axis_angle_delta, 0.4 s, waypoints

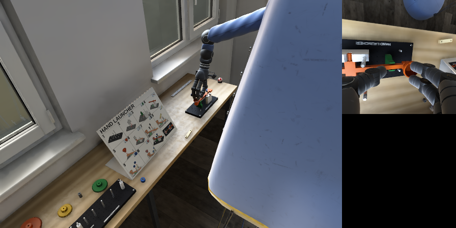R 637 -610 868, -1 36 -93, 0 93 36, 46, tips 0 -37 178, 15 32 178, -15 32 179. Base. Camera 8 454 1701, 50 -61 -62, -81 -58 -8

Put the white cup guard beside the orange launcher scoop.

position: -0.1 0.1 0.8; rotation: -0.56 -0.49 0.66 0.8; gripper: 4.7; thumb: 0.0 0.1 -0.1; index: 0.0 0.2 0.0; middle: 0.0 0.1 -0.1
base: 0.0 0.0 0.0
